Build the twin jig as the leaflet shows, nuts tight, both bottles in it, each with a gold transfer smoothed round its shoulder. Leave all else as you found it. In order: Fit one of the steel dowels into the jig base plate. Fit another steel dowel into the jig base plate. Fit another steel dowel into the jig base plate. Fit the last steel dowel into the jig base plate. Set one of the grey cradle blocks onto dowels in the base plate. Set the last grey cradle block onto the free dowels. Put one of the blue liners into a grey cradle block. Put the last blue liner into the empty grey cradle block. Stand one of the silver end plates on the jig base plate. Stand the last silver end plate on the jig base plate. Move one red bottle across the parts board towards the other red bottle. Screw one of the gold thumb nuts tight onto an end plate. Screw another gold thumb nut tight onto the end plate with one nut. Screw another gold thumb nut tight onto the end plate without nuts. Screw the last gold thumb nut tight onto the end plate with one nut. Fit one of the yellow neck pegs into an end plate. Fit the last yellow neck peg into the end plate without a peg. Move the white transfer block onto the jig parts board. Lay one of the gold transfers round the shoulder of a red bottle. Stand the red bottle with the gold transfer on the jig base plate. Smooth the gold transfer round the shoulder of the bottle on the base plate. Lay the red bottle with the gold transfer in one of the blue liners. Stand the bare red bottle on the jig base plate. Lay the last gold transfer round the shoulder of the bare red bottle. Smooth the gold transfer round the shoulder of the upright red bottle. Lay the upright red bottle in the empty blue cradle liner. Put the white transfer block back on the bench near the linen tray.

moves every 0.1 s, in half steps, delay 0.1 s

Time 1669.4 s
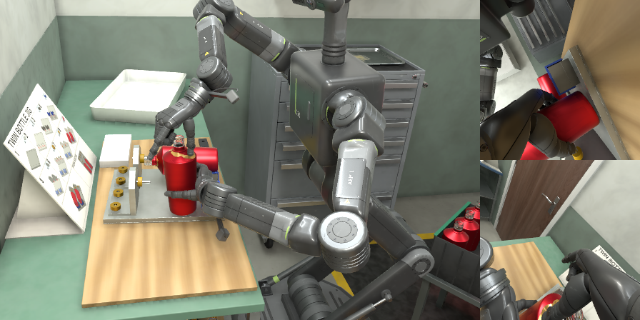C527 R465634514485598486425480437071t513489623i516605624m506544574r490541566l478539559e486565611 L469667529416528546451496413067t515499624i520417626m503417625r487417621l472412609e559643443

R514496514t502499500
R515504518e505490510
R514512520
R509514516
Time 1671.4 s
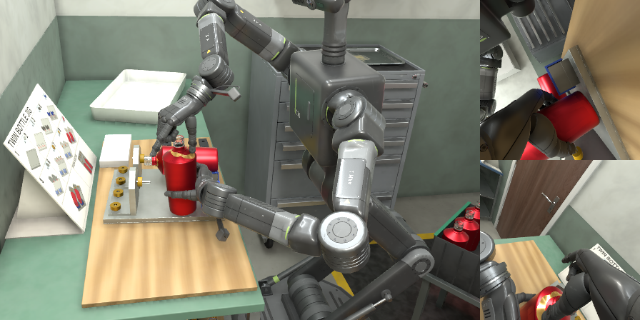C527 R466634517485598486425480437070t514490623i516605624m506544574r490541566l478539559e486564614 L469667529416528546451496413067t515500624i520417626m503418625r487417621l472412609e559643443

Rt501499500
Rt501497500
hold
hold
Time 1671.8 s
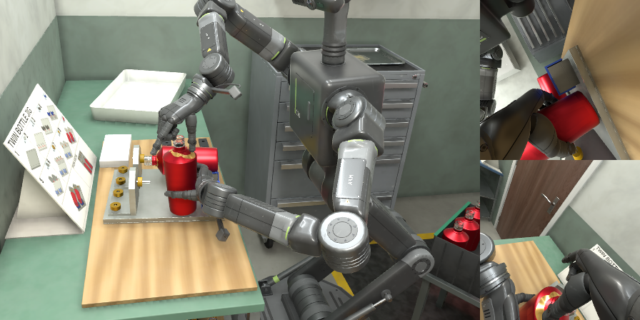C527 R467634517485598486425479437072t514488623i516605624m506544574r490541566l478539559e486564614 L469667529416528546451496413067t515500624i520417626m503418625r487417621l472412609e559643443

R502490501
R504478501
R504464501
R503456503e514478507
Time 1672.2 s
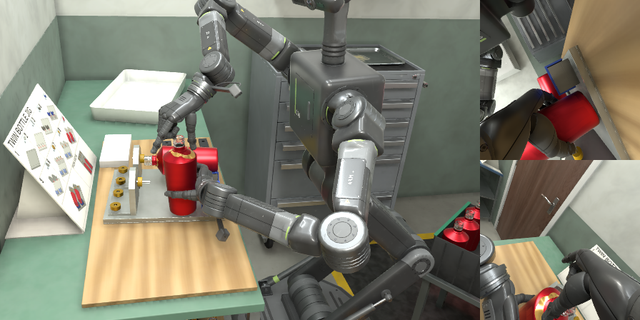C527 R467631517485598486425480437072t515488623i516605624m506544574r490541566l478539559e487562615 L469667529416528546451496413067t515499624i520417626m503417625r487417621l472412609e559643443

R503448503e518474509
R499448502
R482460504
R462476505
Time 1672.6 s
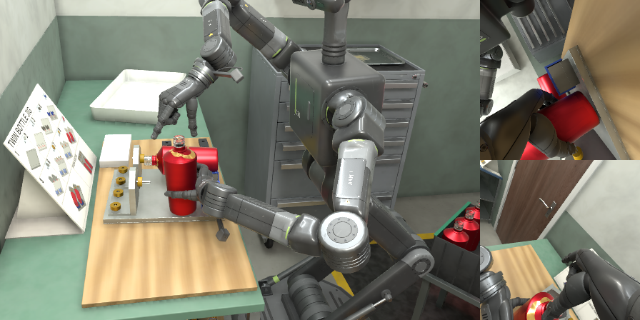C527 R467621517485598486425479437072t515488623i516605624m506544574r490541566l478539559e490558617 L469667529416528546451496413067t515500624i520417626m503418625r487417621l472412609e559643443

R449490507
R446496508
R446498508e490514505
R448498509e491512501
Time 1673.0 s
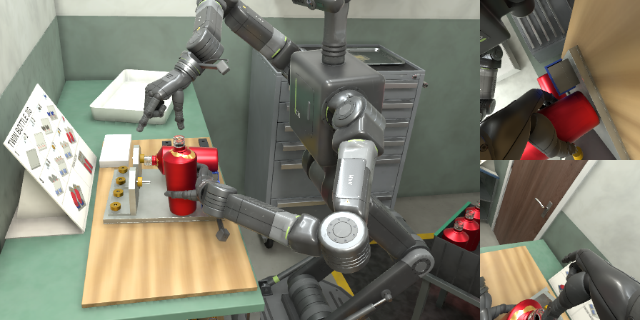C527 R456619518485598486425480437072t515488623i516605624m506544574r490541566l478539559e487562619 L469667529416528546451496413067t515499624i520417626m503418625r487417621l472412609e559643443

R453498506
R461498507
R477498504
R492496504 Lt499438483i501534492m502521494
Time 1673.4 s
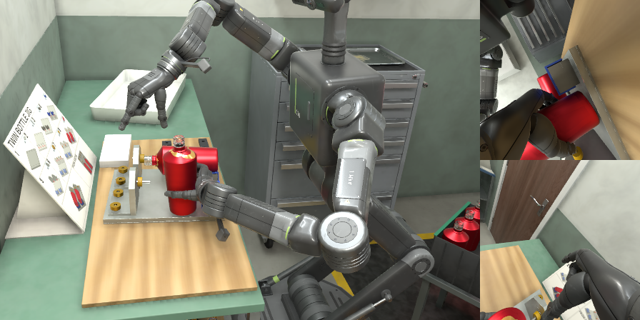C527 R447619519485598486425480437072t515488623i516605624m506544574r490541566l478539559e485564619 L469667529416528546451496413067t515499624i520417626m503418625r487417621l472412609e559643443

hold
hold
hold
hold
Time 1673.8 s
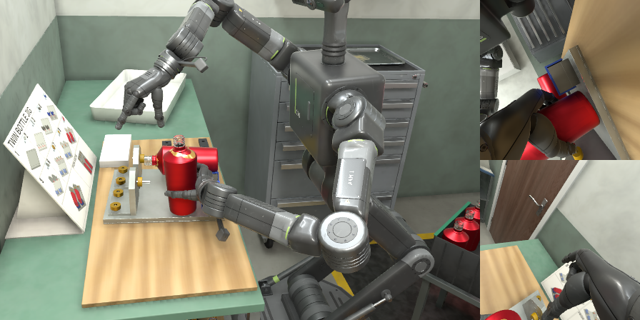C527 R447619519485598486425480437072t515488623i516605624m506544574r490541566l478539559e485564619 L469667529416528546451496413067t515499624i521417626m504417625r487417621l472412609e559643443

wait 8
R513500488
R526504475
R529514472
R521522482
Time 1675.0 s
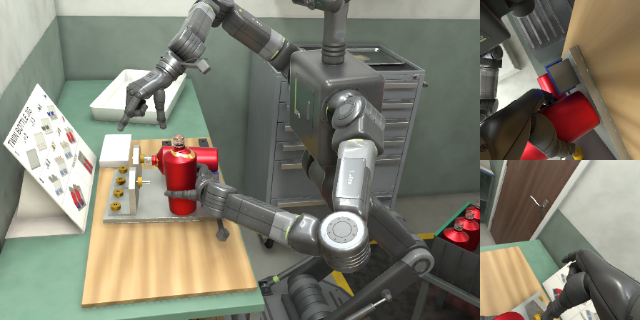C527 R450619516485598486425479437072t515488623i516605624m506544574r490541566l478539559e486564615 L469667529416528546451496413067t515499624i521417626m504417625r487417621l472412609e559643443

R513530494e500504487
R506532502e498504493
R502526505
R503522503
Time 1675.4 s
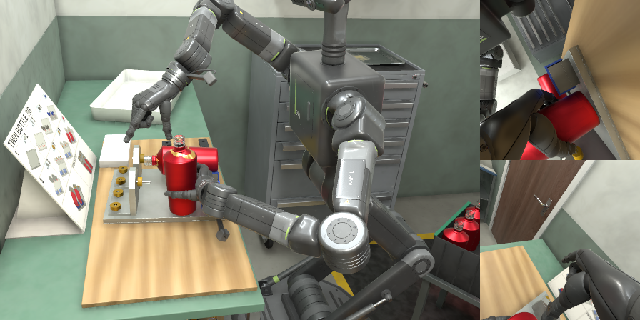C527 R452626514485598486425479437072t515488623i516605624m506544574r490541566l478539559e485565614 L469667529416528546451496413067t515499624i521417626m504417625r487417621l473412609e559643443

R503520503
R503516503 Lt500438484
R501514503
R501514503
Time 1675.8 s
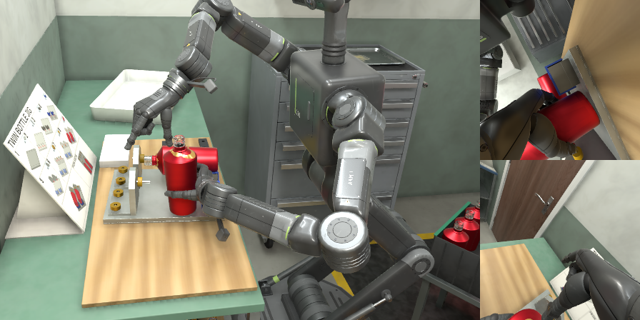C527 R452630514485598486425480437072t515488623i516605624m506544574r490541566l478539559e484567613 L469667529416528546451496413067t515500624i521417626m504417625r487417621l473412609e559643443

R501508503
hold
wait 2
R501500503
R501504503
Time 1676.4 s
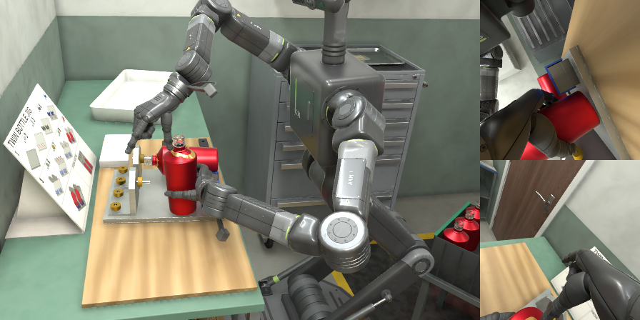C527 R452632514485598486425479437072t515488623i516605624m506544574r490541566l478539559e484568613 L469667529416528546451496413067t515500624i521417626m504417625r487417621l473412609e559643443

R501512503
R501516503
R502512501
R501504503
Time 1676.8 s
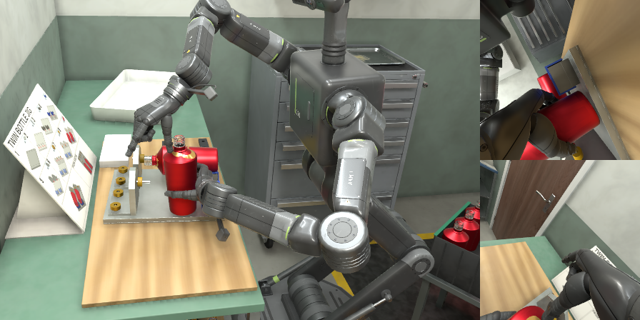C527 R452634514485598486425479437071t515488623i516605624m506544574r490541566l478539559e483569613 L469667529416528546451496413067t515500624i521417626m504417625r487417621l473412609e559643443

R501496503t501499500
R501490503
R505488498 Lt501438484i499534492
R507492492e507492486
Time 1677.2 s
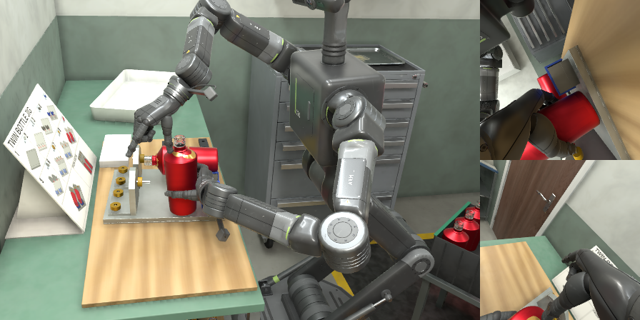C527 R453633514485598486425480437072t515488623i516605624m506544574r490541566l478539559e483569613 L469667529416528546451496413067t515500624i521417626m504417625r487417621l473412609e559643443

R507502492
R503512497
R501512503
R501506504
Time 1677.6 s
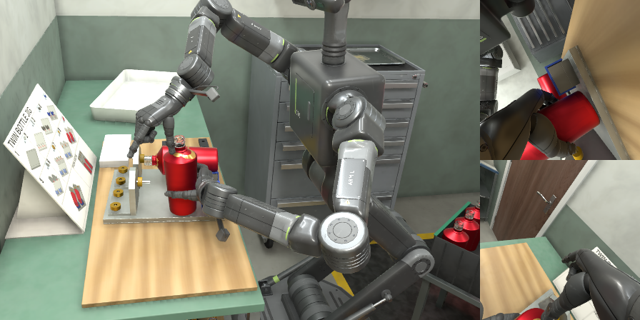C527 R454634513485598486425479437071t516488623i516605624m506544574r490541566l478539559e484568611 L469667529416528546451496413067t515500624i520417626m504417625r487417621l473412609e559643443

R501498504t499499500
R501490503
R505488498
R508492495
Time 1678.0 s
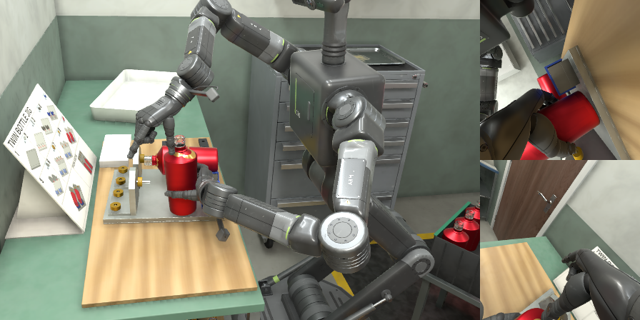C527 R454633513485598486425480437071t515488623i516605624m506544574r490541566l478539559e484568611 L469667529416528546451496413067t515500624i520417626m504417625r487417621l472412609e559643443

R508504495
R504514499
R501512503
hold
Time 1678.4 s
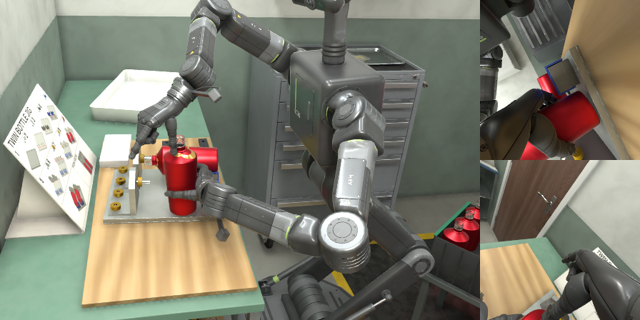C527 R455634511485598486425479437071t515488623i516605624m506544574r490541566l478539559e484569610 L469667529416528546451496413067t515500624i520417626m504417625r487417621l473412609e559643443

R501498503
R501492503
R507490498
R512492496
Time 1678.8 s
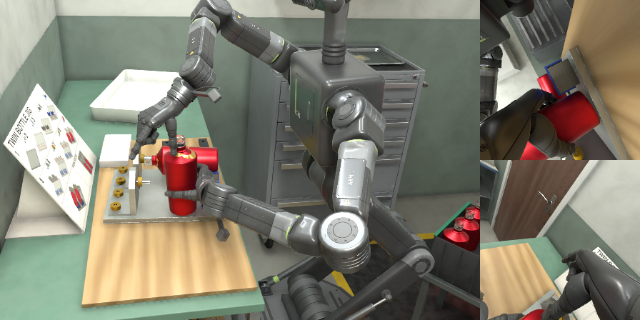C527 R455634512485598487425480437072t515488623i516605624m506544574r490541566l478539559e484568610 L469667529416528546451496413067t515500624i520417626m504417625r487417621l472412609e559643443

R511504498
R506512502e500502494
R501512503e501500496
hold
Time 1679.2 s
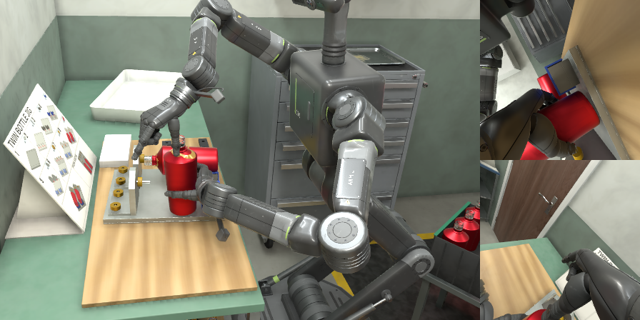C527 R457634511485598486425479437071t515488623i516605624m506544574r490541566l478539559e485568609 L469667529416528546451496413067t515500624i520417626m504417625r487417621l473412609e559643443

R499500504
R501492504
R507488505t499498499
R512490502
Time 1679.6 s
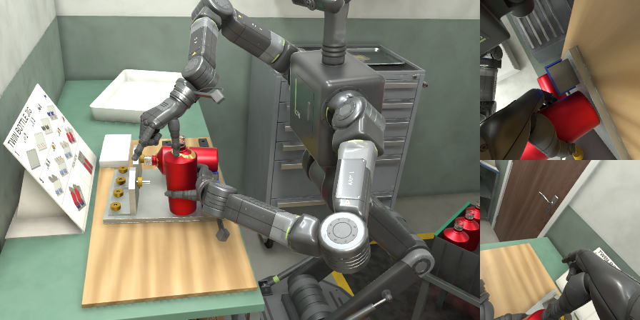C527 R457634511485598487425480437071t515488623i516605624m506544574r490541566l478539559e485567609 L469667529416528546451496413067t515500624i520417626m504417625r487417621l472412609e559643443

R510502502
R504512499
R501512503
hold
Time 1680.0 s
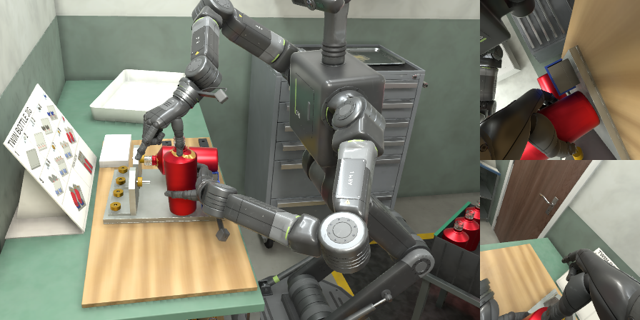C527 R459634510485598486425479437072t516488623i516605624m506544574r490541566l478539559e485567609 L469667529416528546451496413067t515500624i520417626m504417625r487417621l472412609e559643443

R499500504
R499492504
R506490502
R512494502
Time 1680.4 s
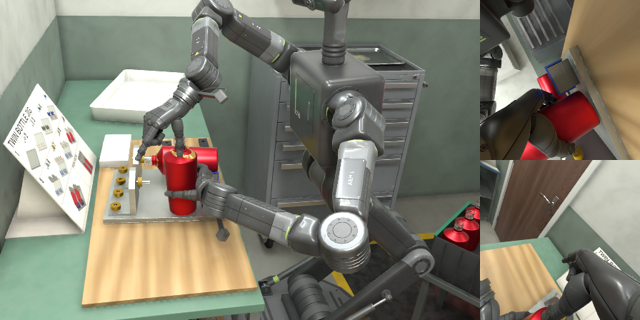C527 R459634511485598487425480437072t515488623i516605624m506544574r490541566l478539559e485567609 L469667529416528546451496413067t515500624i520417626m504417625r487417621l472412609e559643443

R512504502
R506514502e499502496
R501512503e499502496
Re501500498
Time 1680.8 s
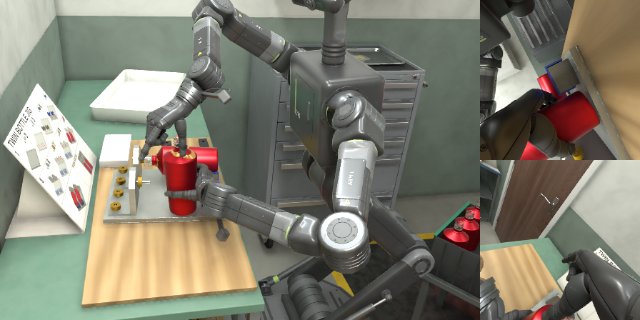C527 R461634510485598486425480437072t516487623i516605624m506544574r490541566l478539559e485567609 L469667529416528546451496413067t515500624i520417626m504417625r487417621l473412609e559643443

R499498504
R499492504t498500500
R505490504
R514496503
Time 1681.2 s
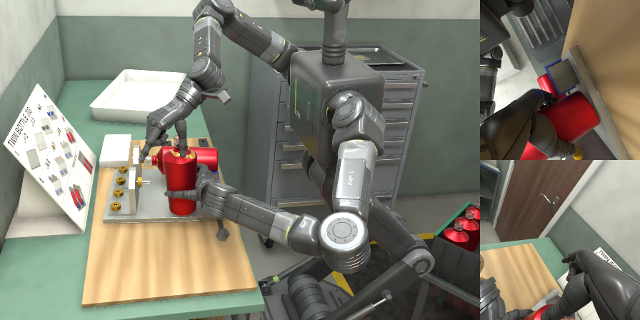C527 R461634511485598487425480437072t515487623i516605624m506544574r490541566l478539559e486566609 L469667529416528546451496413067t515500624i520417626m504417625r487417621l472412609e559643443

R512506502
R506514502
R501512503 Lt502438484m500521494l500510502
hold
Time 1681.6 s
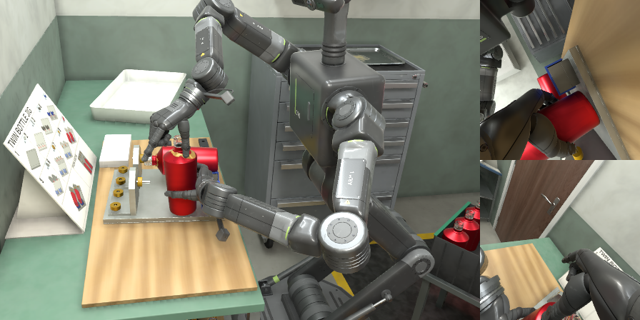C527 R463635511485598486425479437073t516487623i516605624m506544574r490541566l478539559e486567608 L469667529416528546451496413067t515500624i520417626m504417625r487417621l472412609e559643443

R499498504
R499492504t497501500
R505490504t497501500
R512494507
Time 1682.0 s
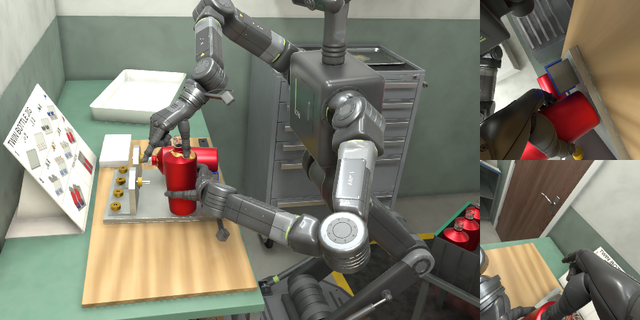C527 R463634511485598487425480437072t515488623i516605624m506544574r490541566l478539559e486566609 L469667529416528546451495413067t515499624i520417626m503418625r487417621l472413609e559643443

R511506506t501500500
R505514504e500502494
R501512503e500500494
R499506502
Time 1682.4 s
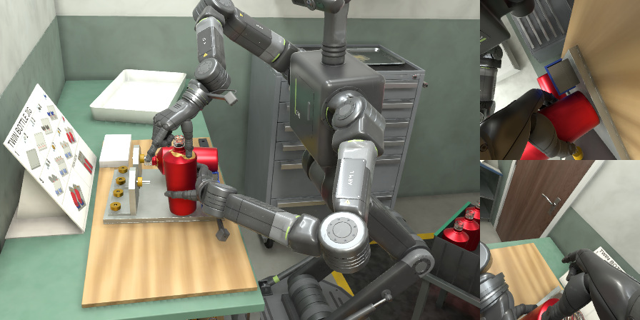C527 R465636511485598486425480437073t517487622i516605624m506544574r490541566l478539559e486566609 L469667529416528546451495413067t515500624i520417626m503418625r487417621l472413609e559643443

Rt498501501
Rt497502501
hold
Rt496503500
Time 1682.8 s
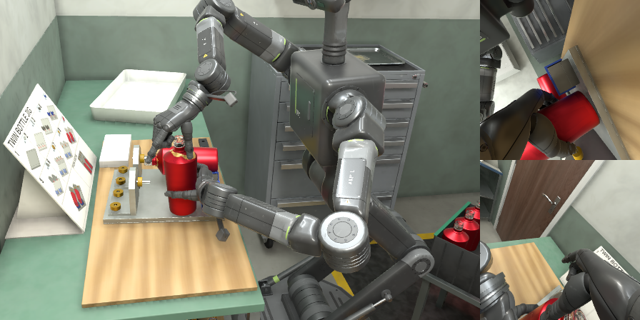C527 R465636511485598486425480437073t517486623i516605624m506544574r490541566l478539559e486566608 L469667529415528545451495413067t515500624i520417626m503418625r487417621l472413609e559643443

hold
R499498504
R497492503t496503501
R502490505t496503501
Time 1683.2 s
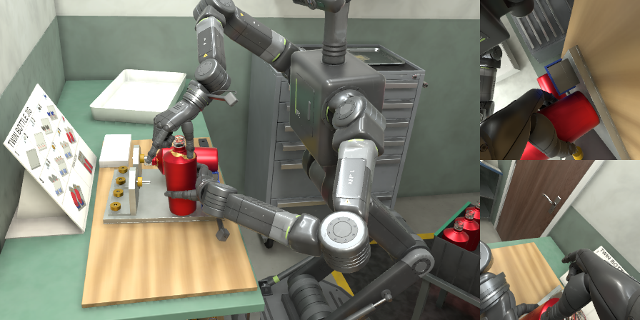C527 R465635511485598487425480437072t516487622i516605624m506544574r490541566l478539559e486566609 L469667529416528545451495413067t515499624i520417626m503418625r487417621l472413609e559643443

R510492508
R512500509t501500500 Lt500438484m502521494
R506510506t502498500
R501514503t502498500
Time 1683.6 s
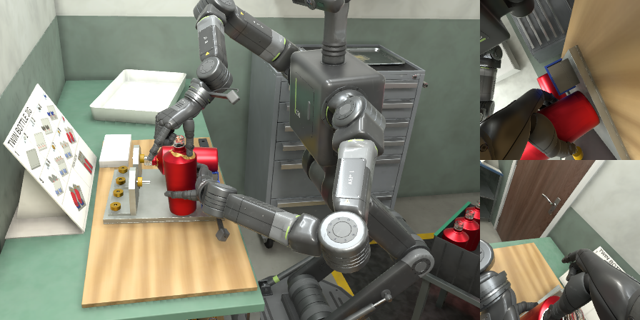C527 R466635512485598486425479437070t513489623i516605624m506544574r490541566l478539559e486565609 L469667529416528546451495413067t515500624i520417626m503418625r487417621l472413609e559643443

Rt501499500
R499500504
R499494504
R499492504t499501500
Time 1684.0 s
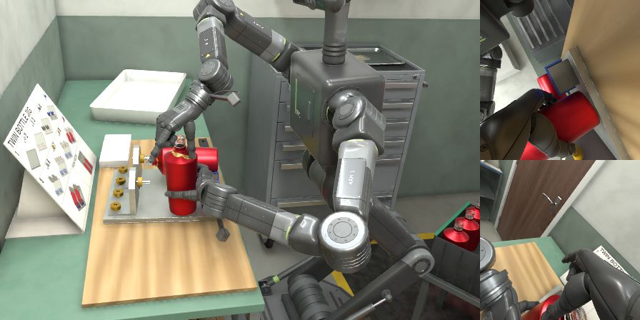C527 R466636512485598487425480437072t516487623i516605624m506544574r490541566l478539559e486566609 L469667529415528546451495413067t515500624i520417626m504418625r487417621l472413609e559643443

R499492502
hold
hold
hold
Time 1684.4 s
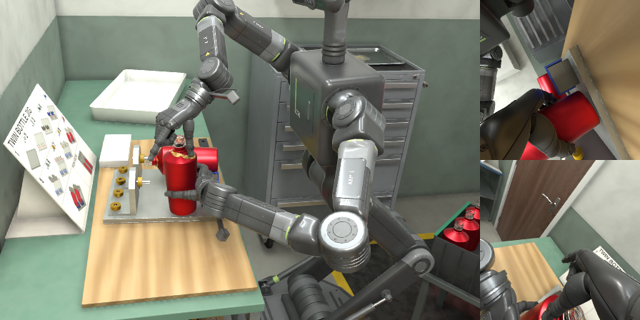C527 R466635512485598486425480437072t515488623i516605624m506544574r490541566l478539559e486565610 L469667529416528546451496413067t515500624i520417626m504418625r487417621l472413609e559643443

R505498508
R510498514
R509504512
R504512506e501500496
R501512503
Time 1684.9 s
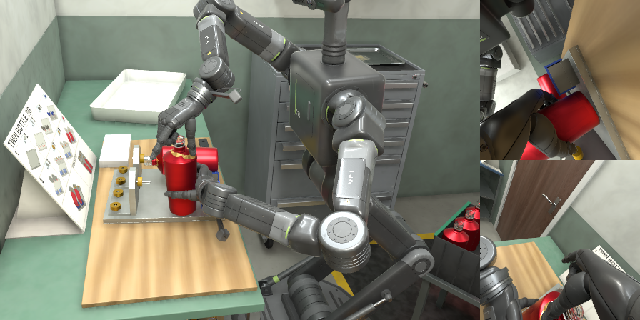C527 R467636514485598486425479437072t515488623i516605624m506544574r490541566l478539559e486565611 L469667529416528546451496413067t515500624i520417626m504418625r487417621l472413609e559643443

hold
R499498502
R499492504
R501490509
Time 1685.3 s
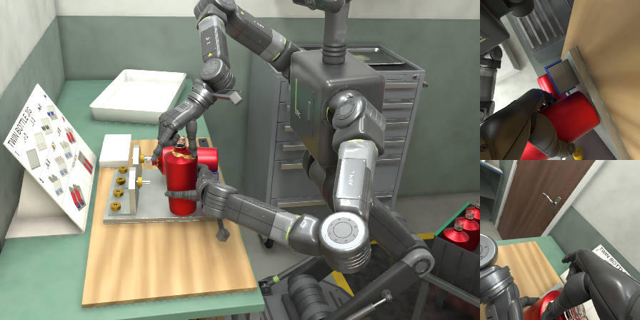C527 R467636514485598487425480437072t516488623i516605624m506544574r490541566l478539559e486565611 L469667529415528545452495413067t515500624i520417626m504418625r487417621l472413609e559643443

R503492514
R504502512
R502512507
R501512503
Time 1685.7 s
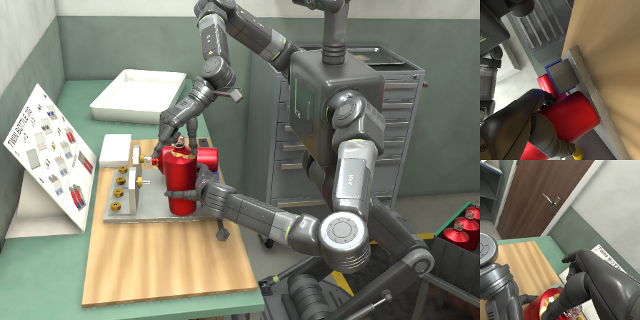C527 R468636516485598486425479437072t515488623i516605624m506544574r490541566l478539559e486565612 L469667529416528546451496413067t515500624i520417626m504418625r487417621l472413609e559643443

R499504502
R499496502
R499488504t499502501
R497486509t499502501
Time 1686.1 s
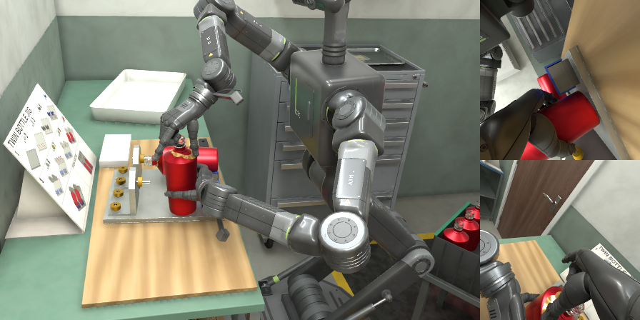C527 R468636516485598487425480437073t516487622i516605624m506544574r490541566l478539559e486564612 L469667529416528546451496413067t515500624i520417626m504418625r487417621l472413609e559643443

R498490516
R500502513
R500512506t500499500e499502497
R501512503
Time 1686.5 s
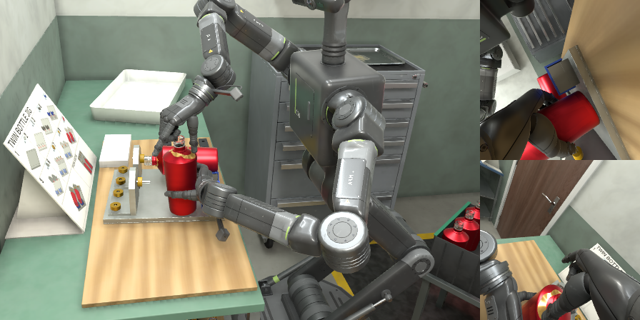C527 R467635518485598486425479437072t515488623i516605624m506544574r490541566l478539559e486564614 L469667529416528546451496413067t515500624i520417626m504418625r487417621l472413609e559643443

hold
R499498502
R499492504
R497488509t499501500
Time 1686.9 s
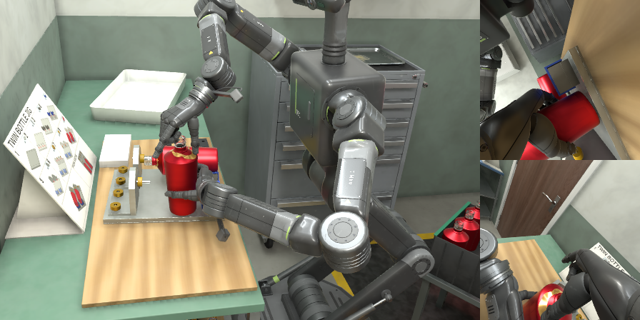C527 R468636518485598487425480437072t516487623i516605624m506544574r490541566l478539559e486564614 L469667529415528546451495413067t515500624i520417626m504418625r487417621l472413609e559643443

R496490516
R498500512
R498512506
R499512502
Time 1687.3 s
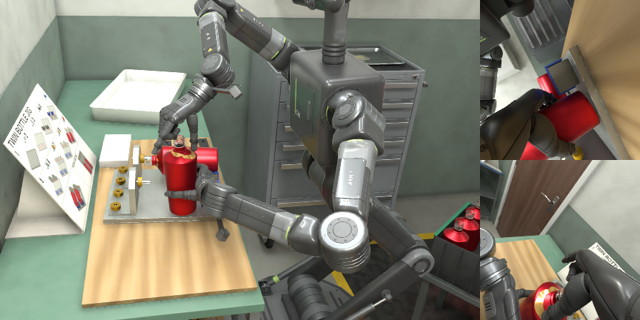C527 R467635520485598486425479437072t515488623i516605624m506544574r490541566l478539559e486564616 L469667529416528546451496413067t515500624i520417626m504418625r487417621l472413609e559643443

Lt499438483l501509502
R499498502
R499492504
R495488509
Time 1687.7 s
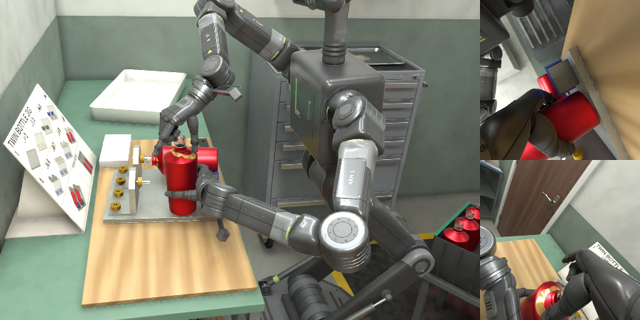C527 R467635520485598487425480437072t516487623i516605624m506544574r490541566l478539559e486564616 L469667529415528546451496413067t515499624i520417626m504417625r487417621l472412609e559643443

R495490513
R498502512
R500514506e499502497
hold
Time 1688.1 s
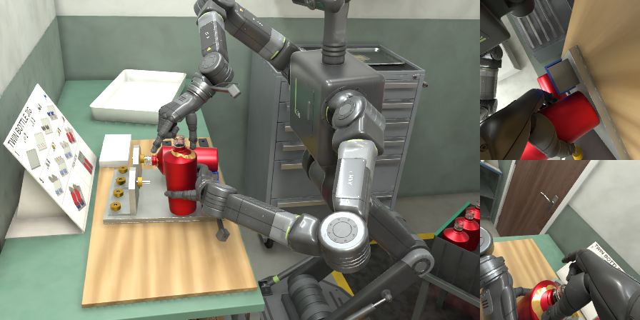C527 R466635522485598486425479437072t515488623i516605624m506544574r490541566l478539559e486564618 L469667529416528546451496413067t515499624i520417626m504417625r487417621l472412609e559643443

hold
R499496502t500502501
R499490504
R495486509t500503501
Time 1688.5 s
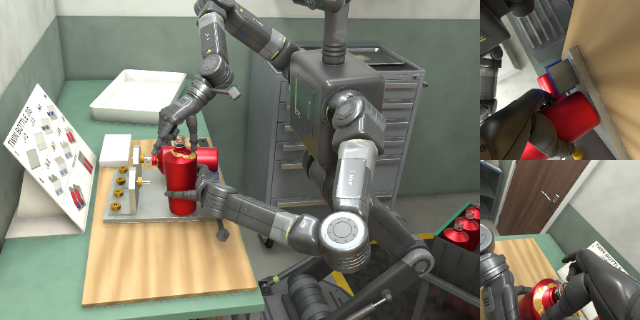C527 R466635522485598486425480437073t515487623i516605624m506544574r490541566l478539559e486563618 L469667529416528546451496413067t514499624i520417626m504417625r487417621l472412609e559643443

R491490512t500501500
R495502509
R499514504
R501512503t500499500
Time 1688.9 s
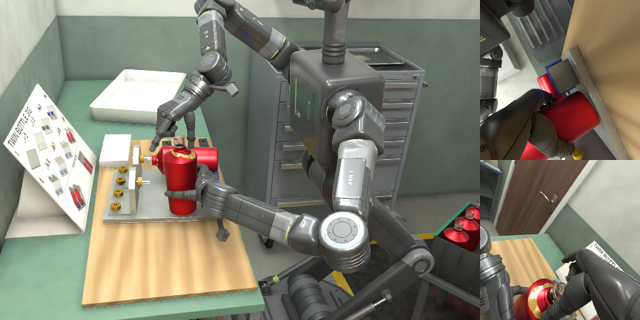C527 R465635523485598486425479437071t515488623i516605624m506544574r490541566l478539559e486564619 L469667529416528546451496413067t514499624i520417626m504417625r487417621l472412609e559643443

hold
R499496502t500502501
R497488501t500503501
R495486507
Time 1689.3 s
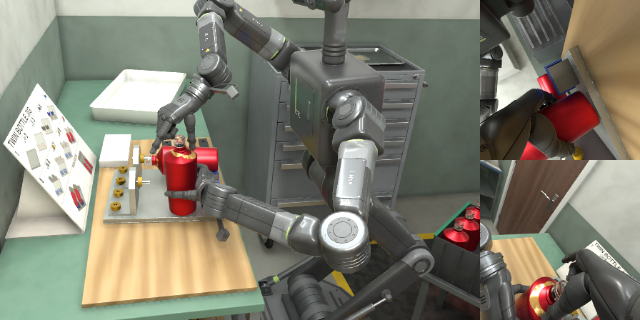C527 R465635523485598487425480437073t515487623i516605624m506544574r490541566l478539559e486564619 L469667529416528546451496413067t514499624i520417626m504417625r487417621l472412609e559643443

R494492511
R495504509
R499514504t500499500
hold
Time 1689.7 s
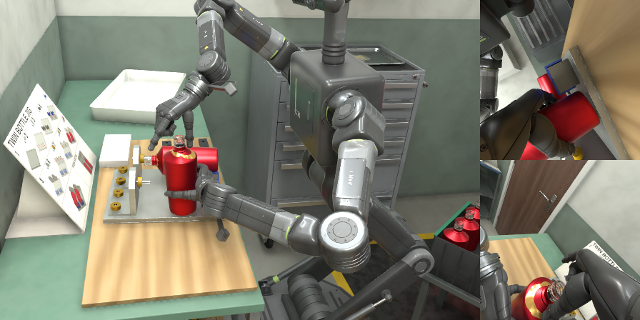C527 R464635524485598486425479437072t515488623i516605624m506544574r490541566l478539559e485564621 L469667529416528546451496413067t515499624i520417626m504417625r487417621l472412609e559643443

hold
R499496502e505492498
R499490504t501503501
R497490508
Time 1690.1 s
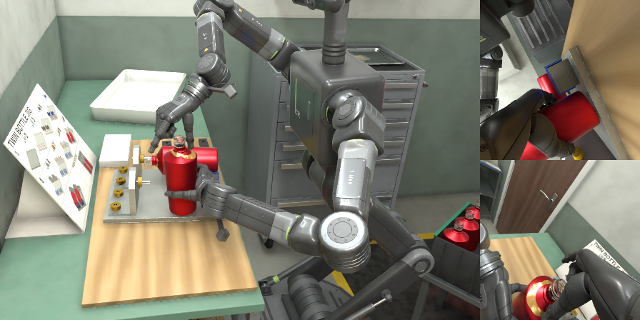C527 R464635524485598486425480437073t515486622i516605624m506544574r490541566l478539559e486563621 L469667529416528546451496413067t515499624i520417626m504417625r487417621l472412609e559643443

R495494513t500501500
R498506512
R499514508
R501512503
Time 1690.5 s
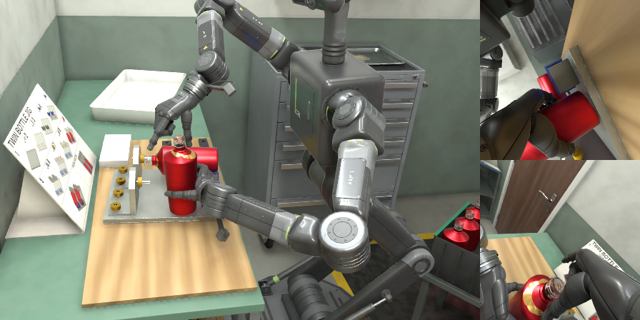C527 R464636526485598486425480437072t515488623i516605624m506544574r490541566l478539559e485564622 L469667529416528546451496413067t514499624i520417626m504417625r487417621l472412609e559643443

R499504502
hold
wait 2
Rt501503501
R499494502
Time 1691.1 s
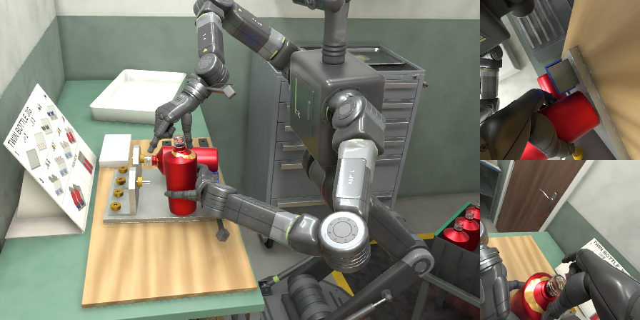C527 R463636526485598486425480437074t515486622i516605624m506544574r490541566l478539559e485565622 L469667529416528546451496413067t514499624i520417626m504417625r487417621l472412609e559643443

R499488502t501504501
R499488502
Rt500500501
Rt500498500
